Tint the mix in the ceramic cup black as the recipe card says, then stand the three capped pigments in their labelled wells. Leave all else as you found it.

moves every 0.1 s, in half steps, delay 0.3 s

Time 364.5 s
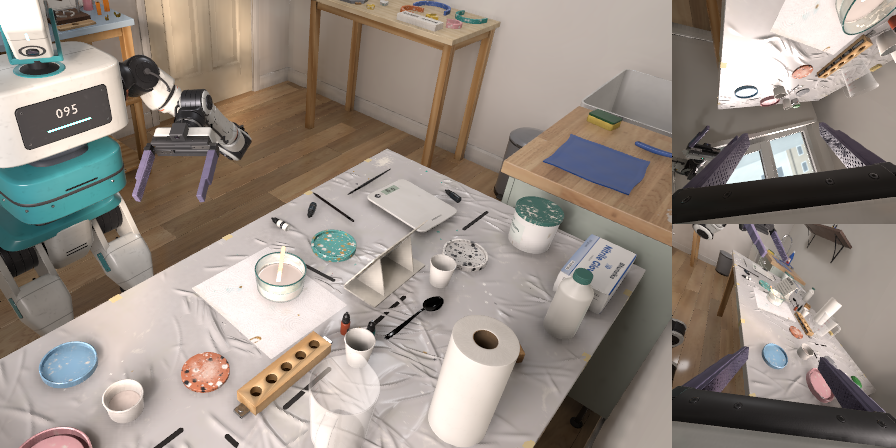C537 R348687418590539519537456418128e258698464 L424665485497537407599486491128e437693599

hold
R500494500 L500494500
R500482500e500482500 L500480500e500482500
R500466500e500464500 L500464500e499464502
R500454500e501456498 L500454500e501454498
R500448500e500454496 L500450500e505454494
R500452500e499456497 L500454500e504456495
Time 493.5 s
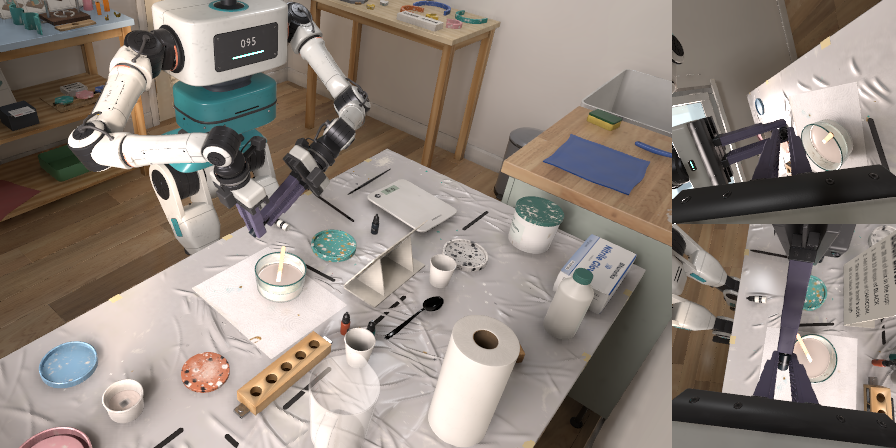C537 R468692498520594527573504432019e384646501 L471687501442557442557580521015e520663614

L500500500439560441500
L500500500437560440500
L500500500438560438500
L500500500438560438500
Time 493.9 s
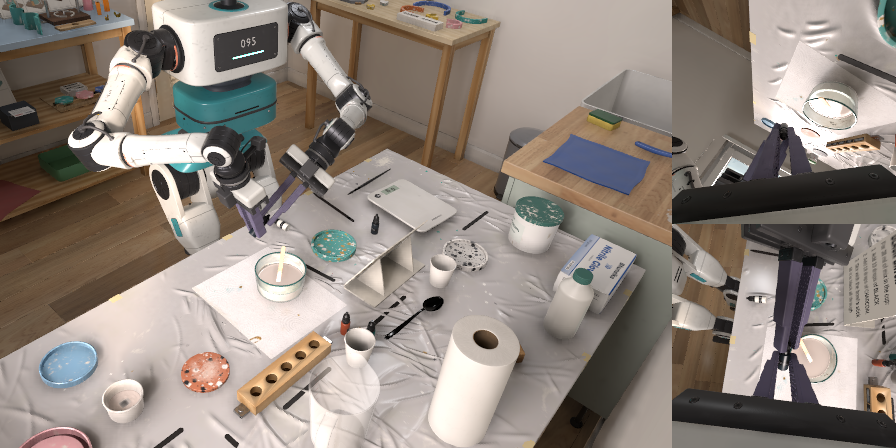C537 R468692498521594527573504432019e384647501 L471688501442557442581540458015e521662614

L500500500438560438500
L500500500438560438505
L500500500438560438500
L500502500438560438500
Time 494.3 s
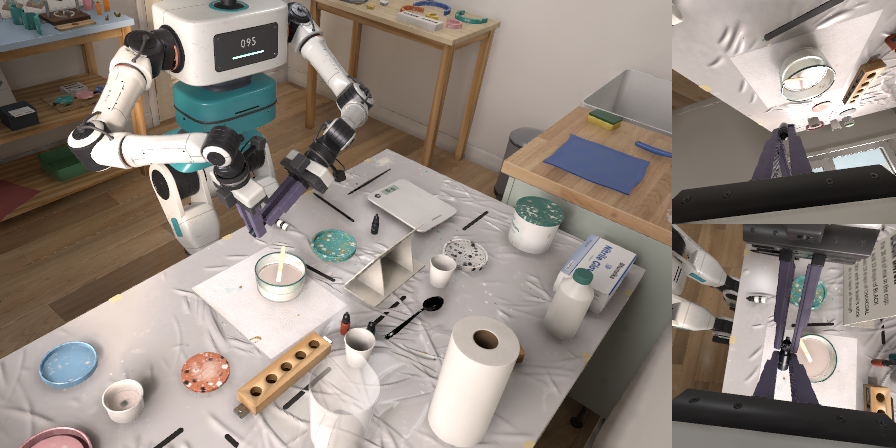C537 R468692498521594527573504432019e384647501 L471687501441556442556476421015e522661614

L500502500439560436500
L500500500437560436500
L498500499436560437500
L498500499438560438500
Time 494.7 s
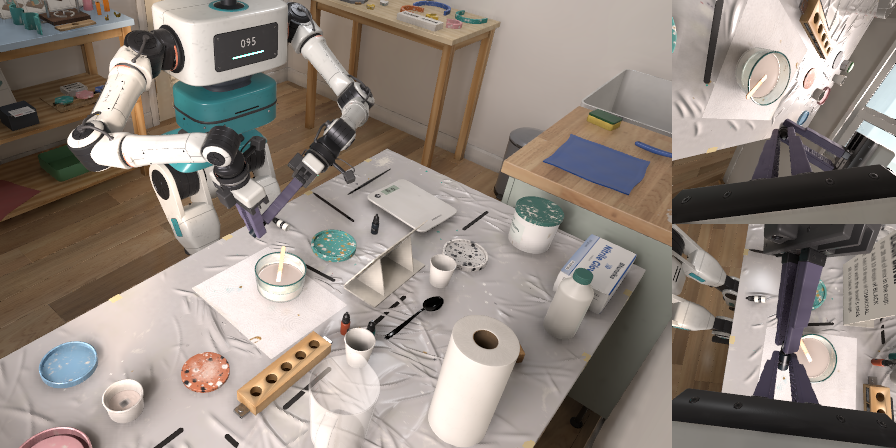C537 R468693498521594527573503432019e384647501 L471688501441556442496426433015e523660614

L498502499443556443500
L498502499466536464500
L498502499488512488500
R502498501
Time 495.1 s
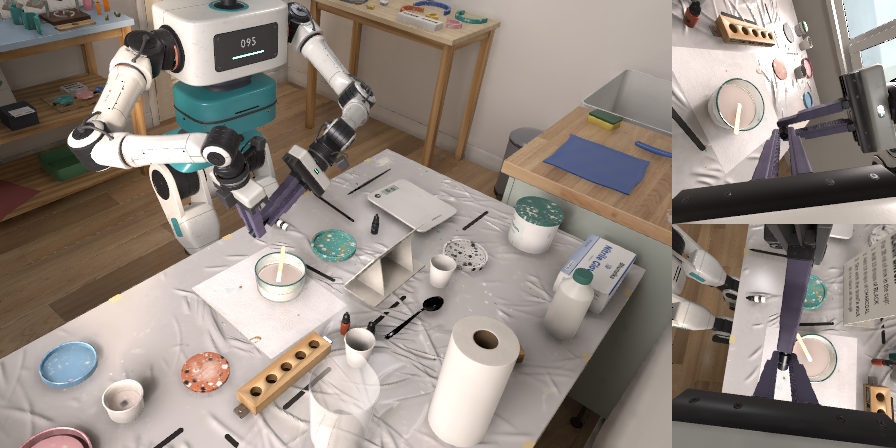C537 R468693498521594527573503432019e384647501 L471687501442556442439422486015e523660614

hold
L498502499500500500514
L498502499500500500510
hold
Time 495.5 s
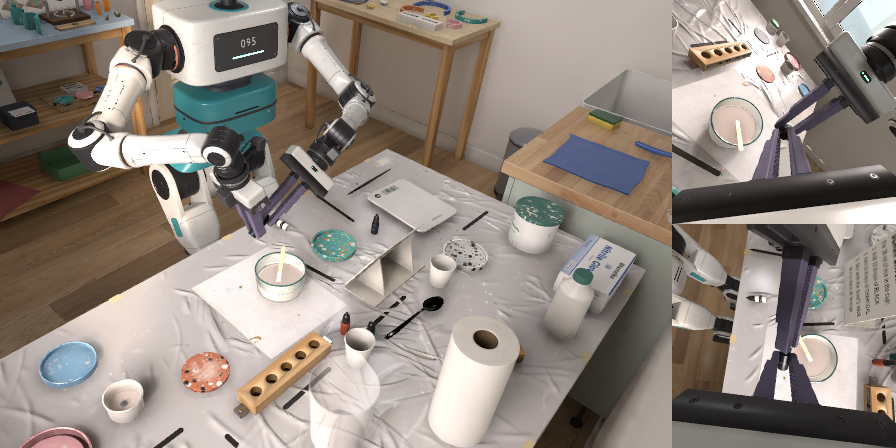C537 R468693498520594527573504432019e384647501 L471687501441556442430428501014e523660614

hold
hold
hold
L500498500505496504500e496504498
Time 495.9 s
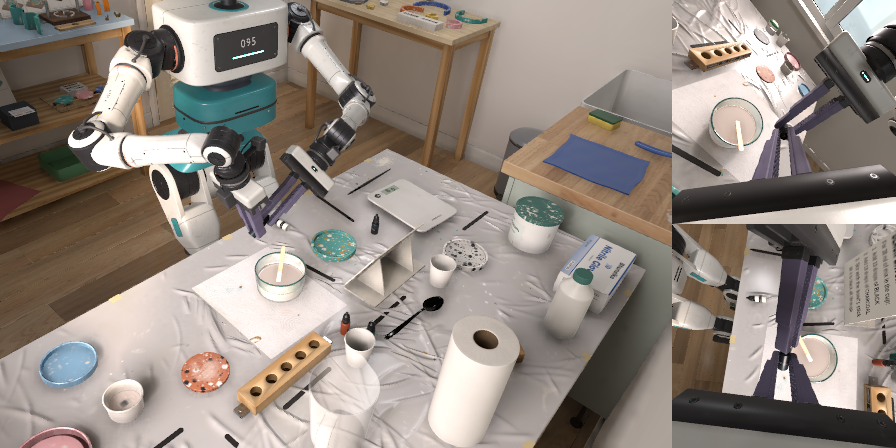C537 R468692498520594527573504432019e384647501 L471688501441556442430429501025e523660614

L500498500528474526500
L502500501550452550500
L502500501559442558500
L502500501562440562500
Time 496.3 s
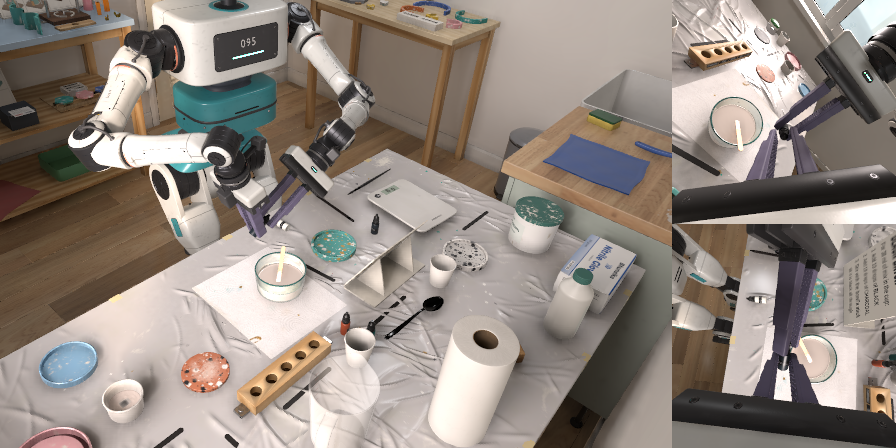C537 R468692498521594527573504432019e384647501 L471688501441556442433426495024e522661614

L500498500562440562500
L500500500562440562500
L500500500562440562500
L500500500562440562500
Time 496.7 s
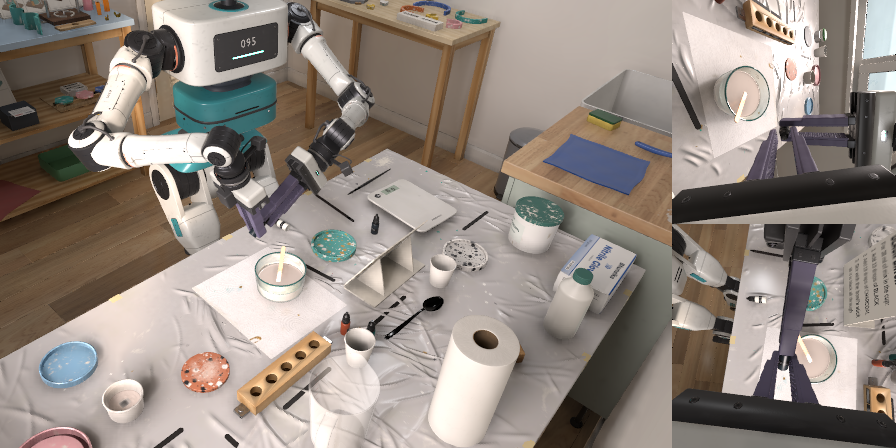C537 R468692498520594527573504432019e384647501 L471688501442557442484422440024e523661614

L500500500560440561500e494508499
L500500500560440561500
L500500500561440564500
L500500500561440564500
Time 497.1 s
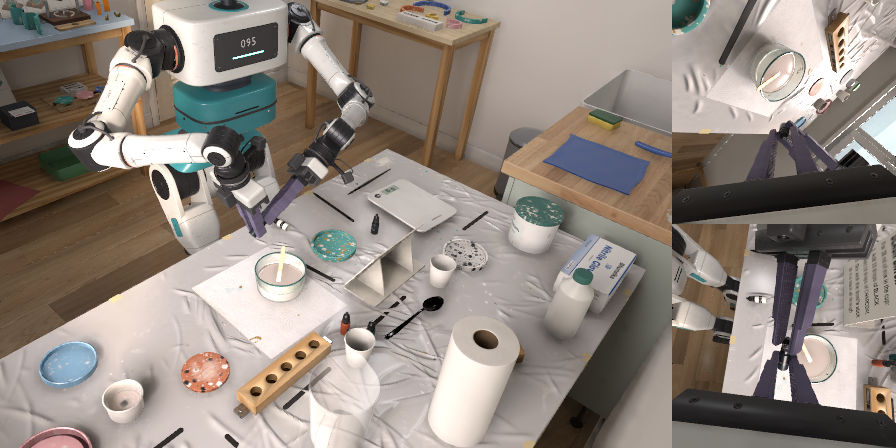C537 R468692498520594527573504432019e384646501 L471688501442557442547465419024e522661614

L500500500562440562500
L500500500562442562500
L500500500562442562500
L500500500562440562500
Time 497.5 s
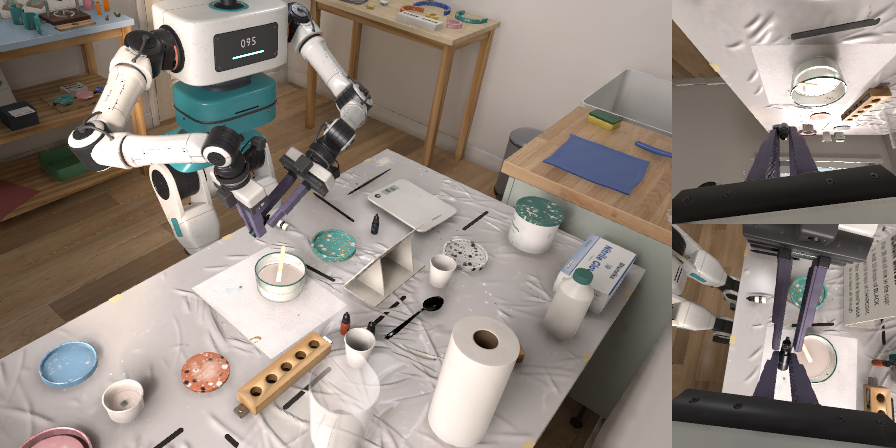C537 R468692498520594527573504432019e384646501 L471688501441556442580530449024e521662614

L500498500561440559500
L500500500563440560500e493508501
L500500500562440562500
L500500500562440562500
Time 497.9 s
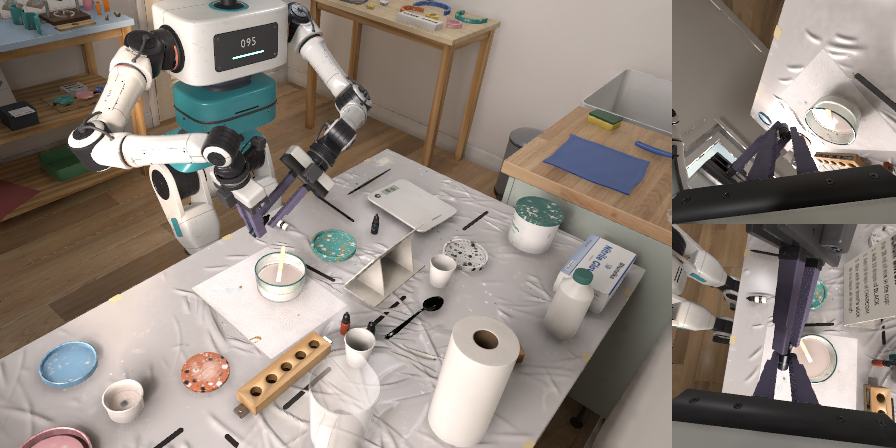C537 R468692498520594527573504432019e384646501 L471688501441556442564577510024e521663614

L500500500562440562500
L500500500562440562500
L500500500562440562500
L500500500562442562500
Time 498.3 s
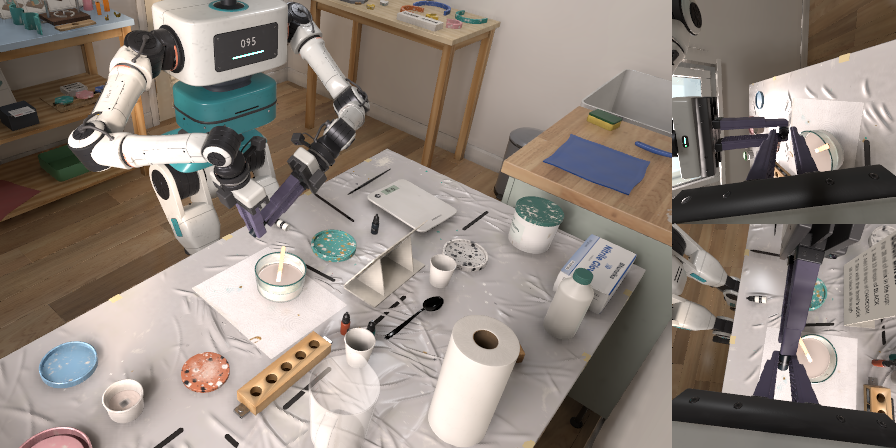C537 R468692498520594527573504432019e384646501 L471687501441556442508575565024e519664614

L500500500562442562500
L500500500562440562500
L500500500563440560500
L500500500558446556500e487510499
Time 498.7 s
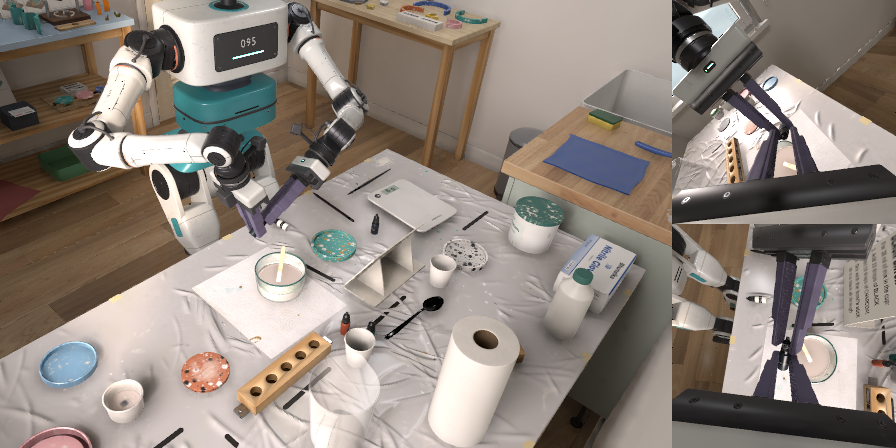C537 R468692498520594527573504432019e384646501 L471687501441556442447527580024e518665614

L500500500535466534500
L500500500512488512500
hold
L500500500500500500496
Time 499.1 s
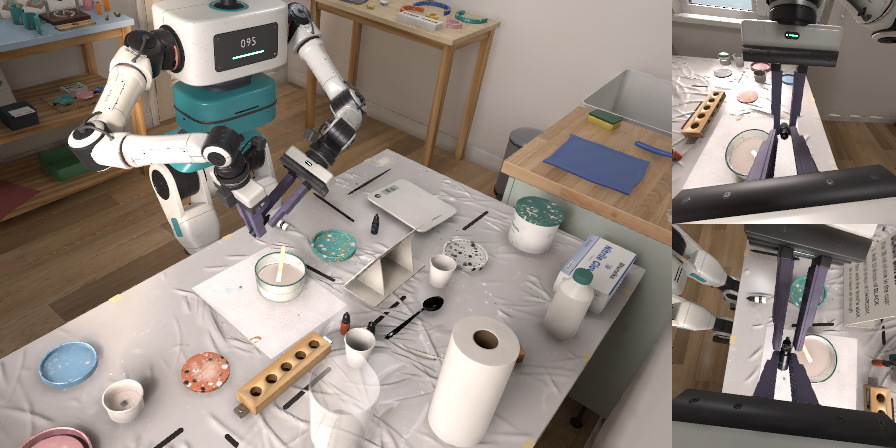C537 R468692498520594527573504432019e384647501 L471687501441557442420468550024e516667613

hold
L500500500498500499496
hold
L500500500500500500496
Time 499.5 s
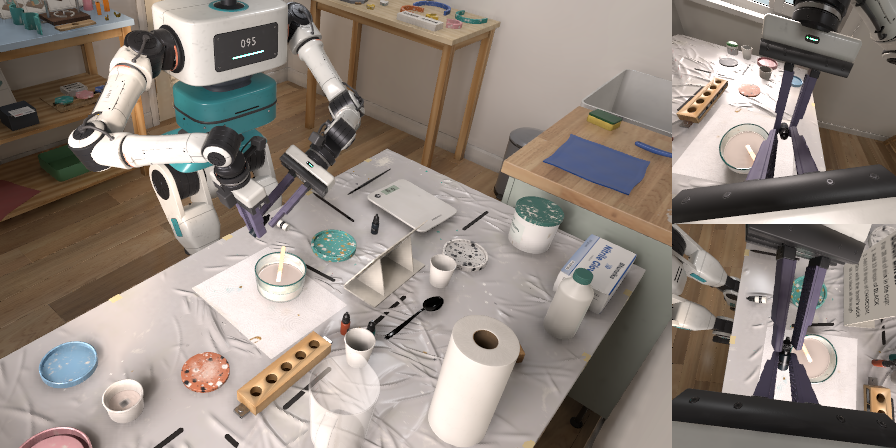C537 R468692498520594527573504432019e384647501 L471687501441557442419465547024e516667613

hold
L500500500500500500496
hold
L500500500500500500496
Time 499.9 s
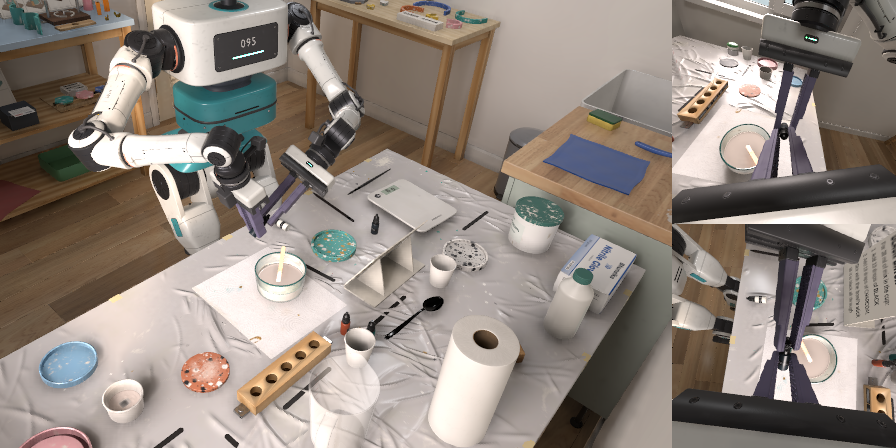C537 R468692498520594527573504432019e384647501 L471687501442557442419465547016e516667613

hold
L500500500500500500496
hold
L500500500500500500505
